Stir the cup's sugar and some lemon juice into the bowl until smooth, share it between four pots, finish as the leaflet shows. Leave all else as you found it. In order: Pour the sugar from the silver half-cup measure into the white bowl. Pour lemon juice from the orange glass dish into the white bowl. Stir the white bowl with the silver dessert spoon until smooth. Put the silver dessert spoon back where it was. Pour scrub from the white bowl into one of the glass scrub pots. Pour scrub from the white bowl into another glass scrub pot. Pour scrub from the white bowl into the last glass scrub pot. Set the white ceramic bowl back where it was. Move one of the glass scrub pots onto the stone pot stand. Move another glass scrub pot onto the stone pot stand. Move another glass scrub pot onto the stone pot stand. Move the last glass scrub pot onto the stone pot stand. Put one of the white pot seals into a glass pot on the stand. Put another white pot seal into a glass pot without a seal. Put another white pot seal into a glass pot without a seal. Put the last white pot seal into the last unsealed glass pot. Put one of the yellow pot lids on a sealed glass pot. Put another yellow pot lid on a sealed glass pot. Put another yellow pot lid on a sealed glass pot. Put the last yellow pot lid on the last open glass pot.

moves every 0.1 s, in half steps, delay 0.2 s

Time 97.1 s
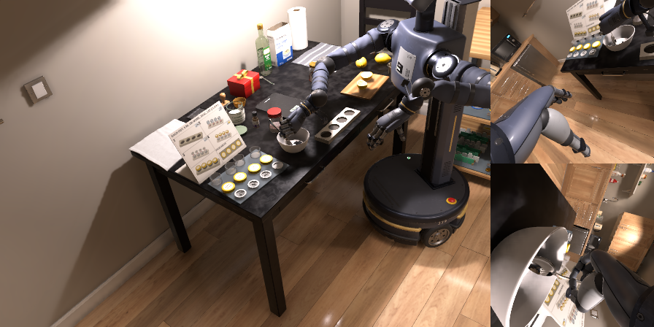C539 R501761617412545516483502402000t517539606i519551608m507545562r490543556l478542551e563738710 L596738553500600500599500510096t515512623i521394624m504394625r487393622l472396602e697704542

R537502521
R526502535e494504539
R514502544e491498546
R497502550500500500500
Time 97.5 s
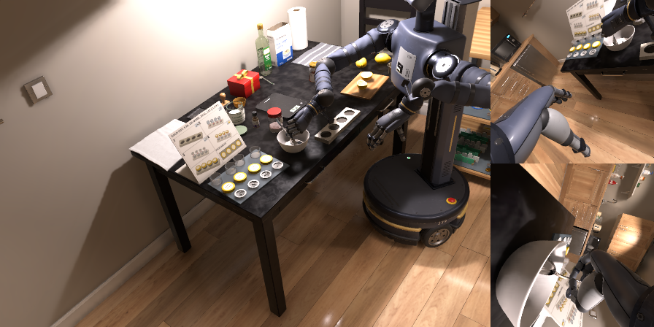C539 R509761618412544516483502401000t517539606i519551608m507545562r490543556l478542551e562740715 L596738553500600500599500510096t515512623i521394624m504394625r487393622l472396602e697705542

R480502549
R462500529
R451498501
R458498476
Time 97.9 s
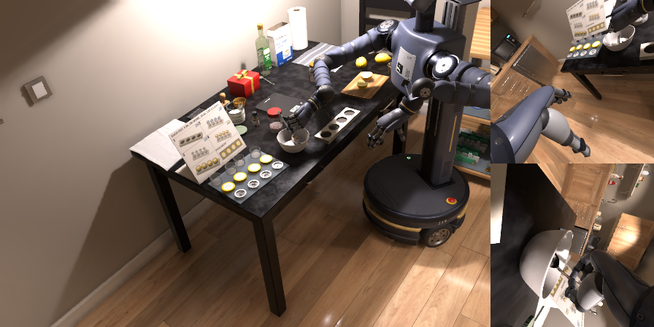C539 R507761628412545516483501401000t519539606i519550607m507545562r490543556l478542551e561740724 L596738553500600500599500510096t515512623i521394624m504394625r487393622l472396602e697705542

R473500460
R487500450
R501500448
R524500457
